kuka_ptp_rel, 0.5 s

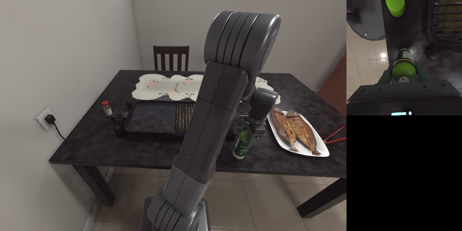R joints 37 31 92 0 57 51, 389 -325 132, 0 0 -100, 100 4 0, 58. Torso joints 380. Base. Head 2 40. Camera -84 1 671, 76 3 -65, 3 -100 0

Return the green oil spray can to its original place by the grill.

PTP_REL {A1 0.07, A2 0.68, A3 0.32, A4 0.03, A5 -0.99, A6 -0.08}
GRIP(75.6)
